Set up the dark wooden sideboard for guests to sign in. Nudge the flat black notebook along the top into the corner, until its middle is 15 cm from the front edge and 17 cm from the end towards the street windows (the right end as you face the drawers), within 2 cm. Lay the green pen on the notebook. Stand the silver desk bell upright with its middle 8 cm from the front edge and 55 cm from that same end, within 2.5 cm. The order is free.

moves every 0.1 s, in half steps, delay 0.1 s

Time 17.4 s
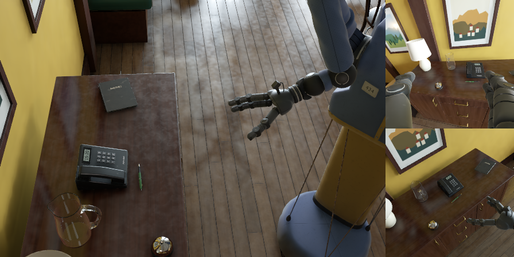C548 R549772503411535471477521595152t500408677i515590678m485590678e594654579

R504498501
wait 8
R504498499t500501500i500499500m500499500
R497508493502498500500t500509500i500491500m500491500e503500494
R486522484504494501500t500512500i500488500m500488500e506500487
R474540472506490499500t500511499i500489499m500489499e472520485
R462556461509486497500t500508499i500490499m500490499e429544491
R450570456511484496500t500507500i500489500m500489500
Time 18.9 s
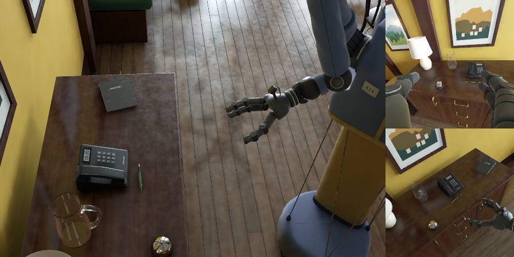C548 R544779498413536467472517594133t500421677i515577678m485577678e590657575

R449574453511482496500t500506500i500495500m500495500
R449574451511482498500t500506500i500495500m500495500e381586519
R451572452511482498500t500499500i500497500m500497500
R453572450511480498500t500509502i500488501m500488501
R453570450511480498500t500503500i500499500m500499500
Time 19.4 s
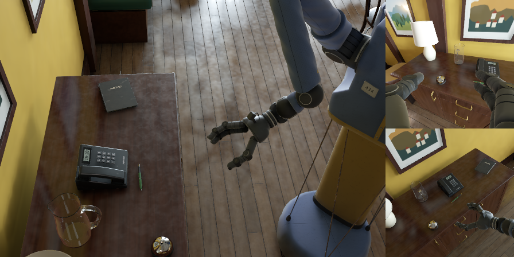C548 R529799485419542459459508591117t500428677i515567678m485567678e564677577

R453566454509482497500t500504500i500498500m500498500
R455564454509482497500t500499499i500504500m500504500e404600555
R455564454509482497500i500503500m500503500e394622570
R453568452509482497500e388648581
R451570452509480497500e397660585
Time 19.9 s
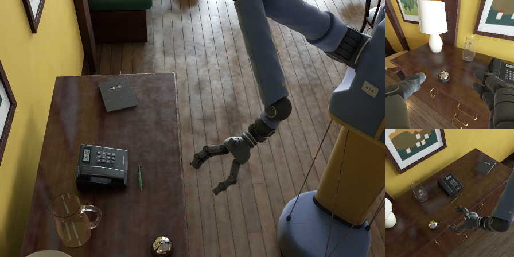C548 R516818472426548452446500584111t500432677i515566679m485566679e541703588

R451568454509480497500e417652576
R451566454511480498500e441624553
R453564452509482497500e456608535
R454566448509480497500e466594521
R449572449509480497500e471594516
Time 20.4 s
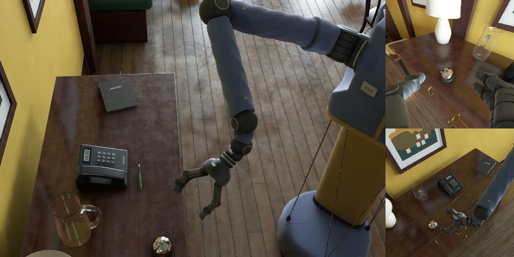C548 R502838460435555447434494575112t500432677i515566678m485566678e527733596

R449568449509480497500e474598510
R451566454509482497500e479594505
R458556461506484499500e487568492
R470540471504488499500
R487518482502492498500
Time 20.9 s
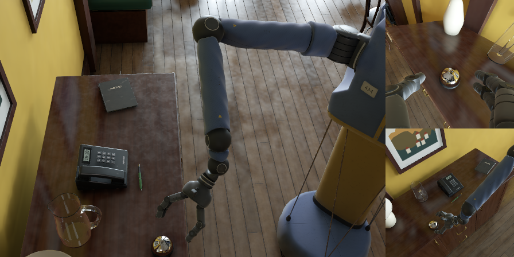C548 R489856448444561444423489563112t500432677i515566678m485566678e523750594

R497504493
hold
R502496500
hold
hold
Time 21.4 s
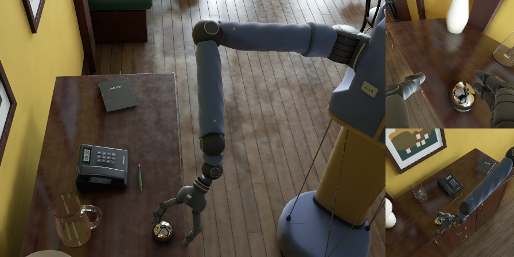C548 R488858446446562443422489561112t500432677i515566678m485566678e523751594

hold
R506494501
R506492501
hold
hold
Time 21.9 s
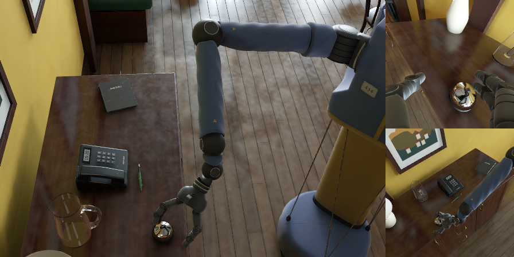C548 R488857446446562443422489561112t500432677i515566678m485566678e523751594

hold
R500498514
R497498532502504500500
R494498552502506500500
R492498562500506500500
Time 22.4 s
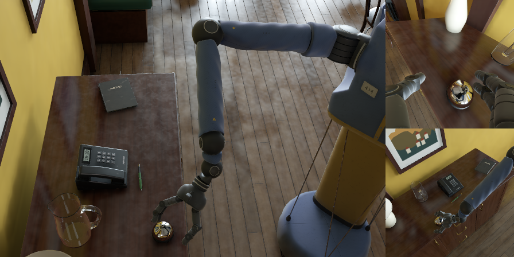C548 R487858451445562444423488563112t500432677i515566678m485566678e522750599

R493500558500506500500
R495500542
R499498520502502500500
hold
hold
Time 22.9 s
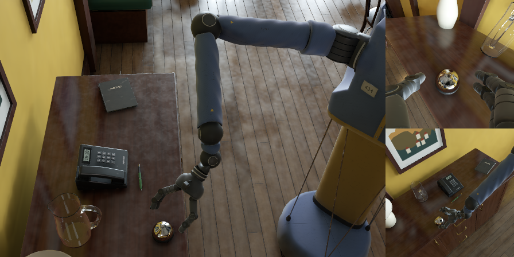C548 R485858462443562446425488565112t500432677i515566678m485566678e522751606

hold
hold
hold
hold
R504496501
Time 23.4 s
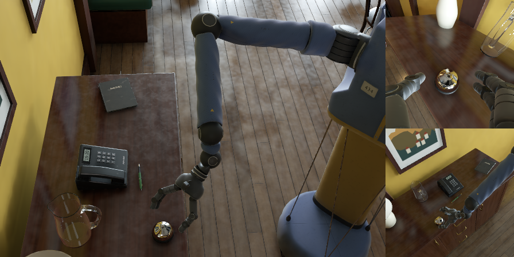C548 R485858462443563446425488565112t500432677i515566678m485566678e522751606

hold
R504496501
hold
hold
R497510493t500506500i500496500m500496500
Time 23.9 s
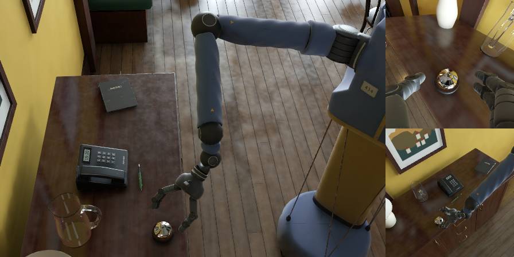C548 R485858462443563446425488565112t500432677i515566678m485566678e522751606

R490528486e498518473
R483548477i500496500m500496500e498526461
R478558470498502500500i500496500m500496500e499534457
R482554475i500496500m500496500
R490538484t500501500
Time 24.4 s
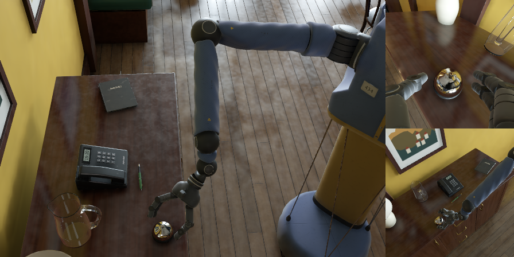C548 R480870456443563447426489566102t500438677i515561678m485561678e522757597

R499516496t500499500i500501500m500501500
Rt500506500i500495500m500495500
Rt500502500i500499500m500499500
R504498501t500507500i500495500m500495500
Rt500499500i500501500m500501500
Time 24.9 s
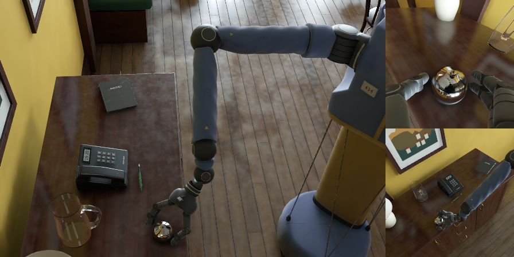C548 R479873455443562447426489566095t500441677i515558678m485558678e522759596

R502498498
R502496498
R502498498
hold
hold
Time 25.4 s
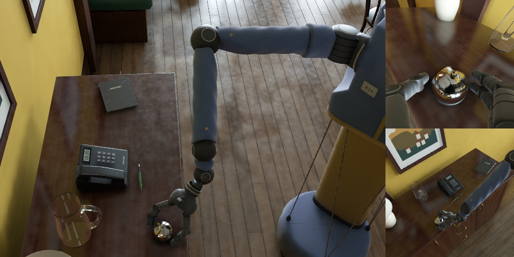C548 R479874455443562446426489566096t500440677i515558678m485558678e522759596

Rt500504500i500496500m500496500
R504498499t500505500
Ri500495500m500495500
R502498500t500503500i500495500m500495500
Rt500503500i500495500m500495500
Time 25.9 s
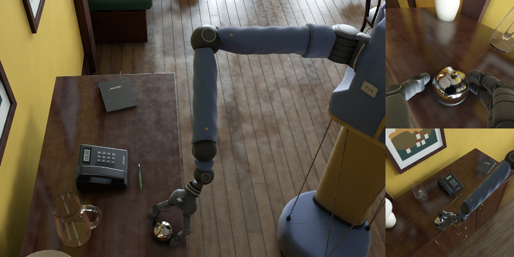C548 R479874455443562446426489566088t500444677i515554678m485554678e522759596

Rt500504500i500495500m500495500
Rt500504500i500495500m500495500
Rt500505500i500495498m500495500
Rt500505500i500495496
Rt500505499i500494493m500495500
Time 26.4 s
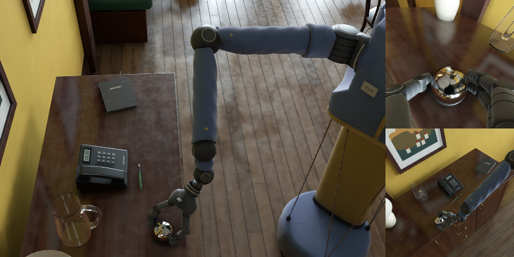C548 R479874455443562447426489566078t500449677i515546677m485551678e522759596

Rt500499500i500495493m500500499
Ri500496493
Rt500503500i500500501m500498500
Rt500510499i500498503m500493500
Rt500516498i500494502m500489499
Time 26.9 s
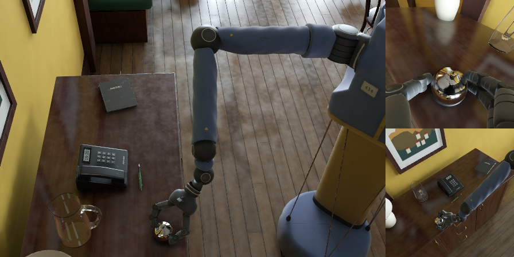C548 R479874455443562447426489566074t500450677i515542671m485551678e522759596

Rt500516498i500490499m500487499
R504488501t500515498i500490497m500485499
R504478501i500490497
R502464500
R502456500t500515498
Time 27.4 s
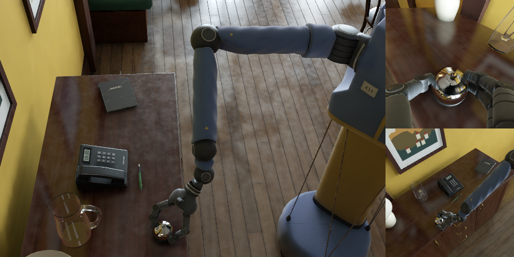C548 R479872455443562447426489566069t500453676i515539671m485550678e522757597

R504458501
R504466499
hold
R502490498
hold
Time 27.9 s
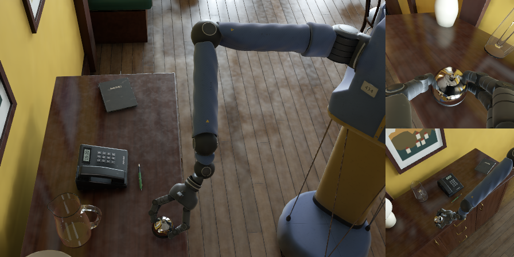C548 R479865455443563447426489566069t500453676i515539671m485550678e522755598

hold
hold
R504496501
R504496503
R506496503
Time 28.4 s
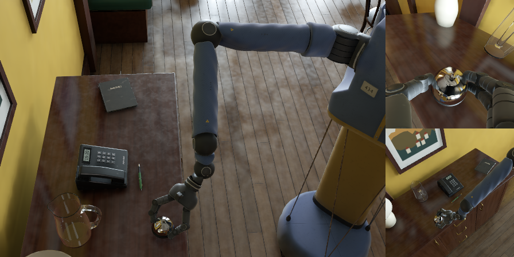C548 R479865455443562447426489566069t500453676i515539671m485550678e522755598

hold
hold
hold
R503496519500504500500
R502496539500508500500
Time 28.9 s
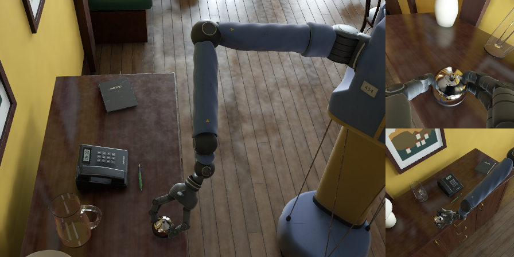C548 R479865455443562447426489566069t500453676i515539671m485550678e522754599

R503494569500514500500i500494499e493526554
R502494591502520498500e495532570
R501498608502522498500e497520568
R501498609500524498500
R500498611502526498500
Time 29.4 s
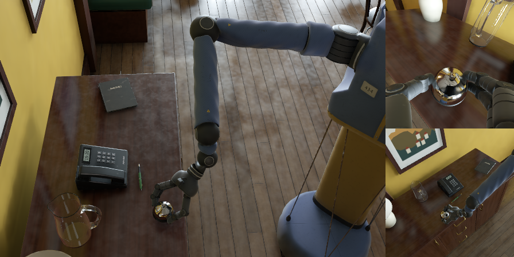C548 R479865478436563456437489577069t500453676i515539671m485550678e521758617

R501498609502526498500
R500498611502526498500
R500498613502526498500e506502554
R500498613502526498500e506500550
R500498611502526498500
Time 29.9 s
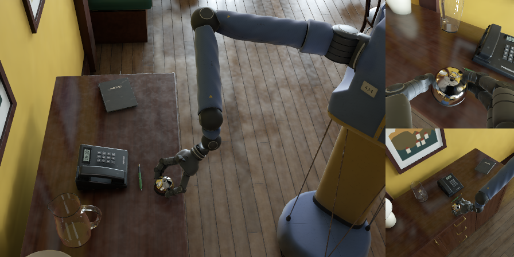C548 R478865507429565472455490589069t500453676i515539671m485550678e522759633

R500498613502526498500
R498498613502526498500
R498498613504526499500
R499502607504526499500e511506542
R500518587502522498500e507508530
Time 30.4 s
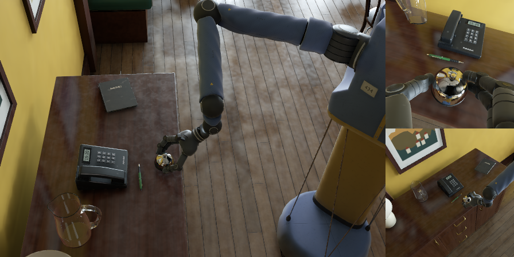C548 R477865538426566488476490596069t500453676i515539671m485550678e525761648

R503534559502516498500e504514515
R501538531e498518502
R502534511e499510496
R504520503e498508498
hold
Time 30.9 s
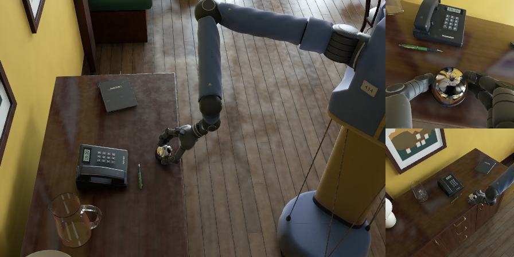C548 R476874549426567496484489598069t500454676i515540671m485551678e526763649

hold
hold
Rt500507499i500496499m500492499
Rt500500501i500499500m500499500
Rt500499500i500501502m500502500
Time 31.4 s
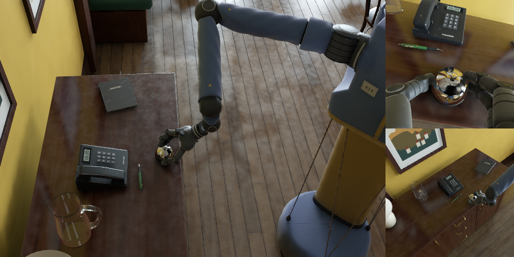C548 R476874549426567495485490598070t500453676i515540671m485551678e526764649

Rt500497500i500503505m500503500
Rt500497500i500502505m500504500
Rt500492500i500512505m500508500
Rt500490500i500513503m500511500
Rt500488500i500511501m500507500
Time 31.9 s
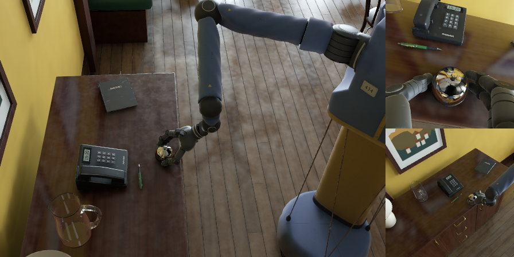C548 R476874549426567496485489598082t500448676i515549678m485557678e526764649

Rt500490500m500500499
Rt500492500m500495500
Ri500501500
hold
hold
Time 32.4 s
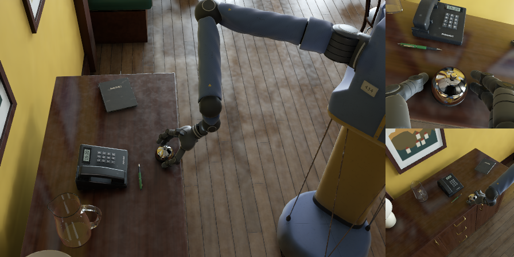C548 R476874549426567495485490598095t500439677i515556678m485558678e526764649

R510484500502500500500t500508500i500495500m500495500
R516462501t500511500m500495500
R524434500m500495500
R528414500500502500500t500503500i500495500m500495500
R524418492497512495500t500502500i500497500m500497500e499466484
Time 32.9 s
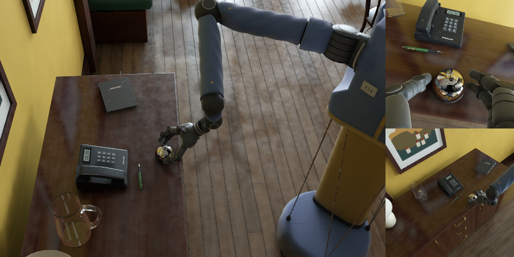C548 R480865549426567495484489598081t500449677i515552678m485552678e526760651

R513434484491524491500t500510499i500491499m500491499e493458456
R500464478490532486500t500504500i500497500m500497500e490450436
R490486476488534484500t500499500i500501500m500500501e492456436
R486496475488534484500i500503500m500503500e493466440
R487500480488534486500i500502500e496466447
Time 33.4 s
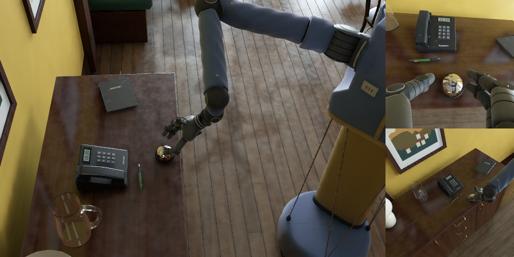C548 R480855545434575505507499600073t500452676i515547678m485548678e525749637

R487498482488534486500e497470453
R485498479488532486500e496486459
R487498478486532484500e496500465
R487500478486532484500e497492465
R485500477486532486500e500478460
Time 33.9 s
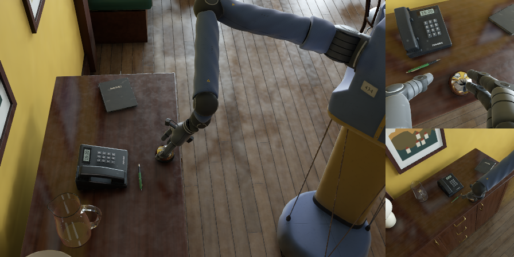C548 R476856539448584514537507593076t500451676i515548678m485549678e524743626

R485498479488532486500e500486464
R487498480488532486500e497506471
R487500480486532486500e496514477
R485500481486532486500
R485498481486532486500
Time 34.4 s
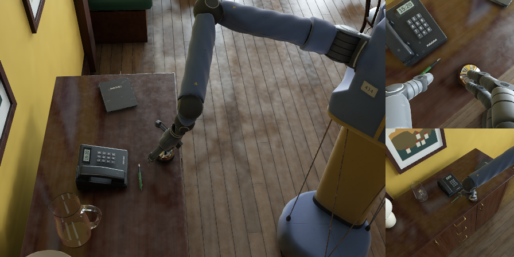C548 R472857534464592517564511576076t500451676i515548678m485549678e524742618

R487500482486532486500
R489502480486532486500e498504473
R487500480486532486500e501490468
R485498479488532486500
R485498479486534486500
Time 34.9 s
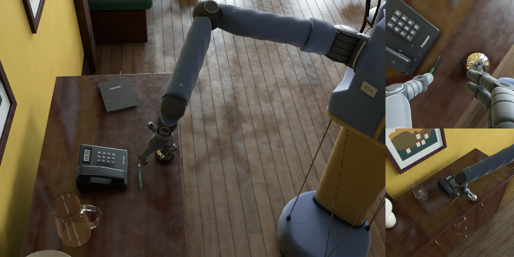C548 R468858528482597513585508553076t500451676i515548678m485549678e524742611

R487500482486532486500
R486502484486532486500
R487506482486532486500
R485520481488528488500
R482532483489524490500
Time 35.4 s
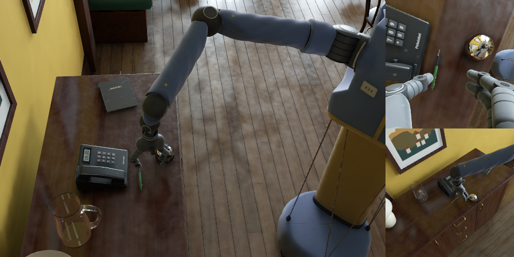C548 R463860523498600504597501524076t500451676i515548678m485549678e522748608

R487540490493516493500
R493536495
R498520502
R502504502500500502500
hold
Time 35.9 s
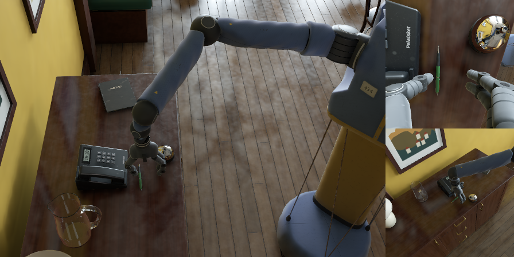C548 R460869521503600501599497515076t500451676i515548678m485549678e522754606

hold
R502508502
R499520504
R503526507500502500500e499516494
R509522506e499514496
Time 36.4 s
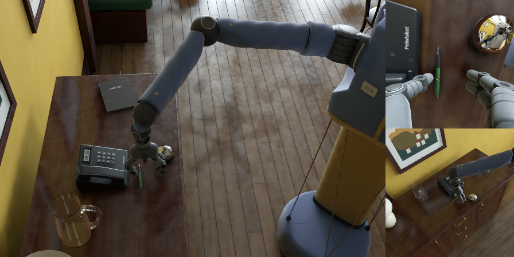C548 R460872521503600501599497515076t500451676i515548678m485549678e521755605

R523512506e499512508
R534500505e499506516
R539498506e499504516
R538496506500500500500
R522488503
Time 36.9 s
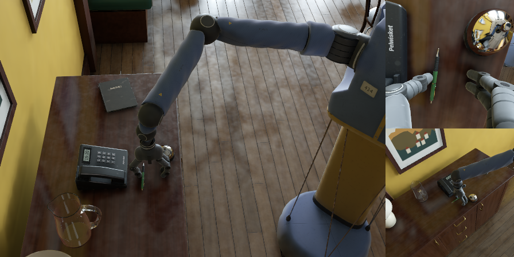C548 R466875523502600500599498514077t500450676i515548678m485549678e521755611

R508482501
R502484498
hold
hold
hold
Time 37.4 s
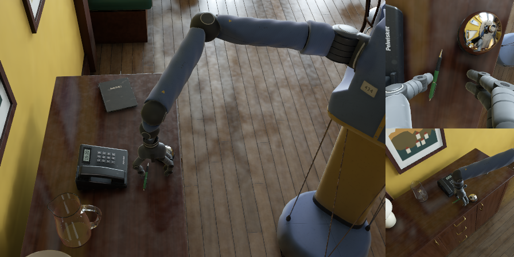C548 R467872523502600500599498514076t500450676i515548678m485549678e521754612

R500496502500502500500t500506494i500494494m500494495
R495498503500506500500t500510489i500488485m500488486
R491498505500508502500t500513484i500487484m500486484
R489498504500510502500t500512487i500489488m500489488
R489498504500510502500t500508493i500490495m500490495
